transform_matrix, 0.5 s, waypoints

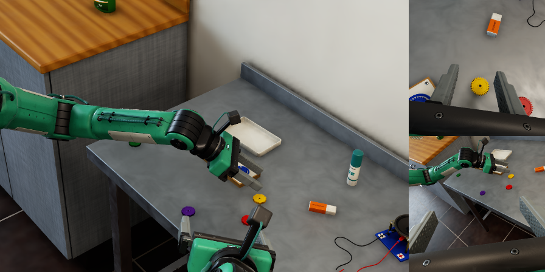R 591 -51 334, -12 92 -37, 98 5 -20, 110. L 656 405 59, 81 0 -59, 0 -100 -1, 48. Camera 598 -798 1093, -4 79 -61, 100 8 3
right matrix: 0.168 0.978 -0.122 0.591 0.391 0.048 0.919 -0.051 0.905 -0.203 -0.374 0.334; gripper: 0.110
left matrix: 0.590 -0.005 0.808 0.656 -0.009 -1.000 0.000 0.405 0.808 -0.007 -0.590 0.059; gripper: 0.048

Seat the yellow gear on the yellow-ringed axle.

right matrix: 0.167 0.978 -0.122 0.591 0.390 0.048 0.920 -0.051 0.906 -0.201 -0.373 0.334
left matrix: 0.587 -0.031 0.809 0.665 -0.017 -1.000 -0.026 0.388 0.809 0.001 -0.587 0.046
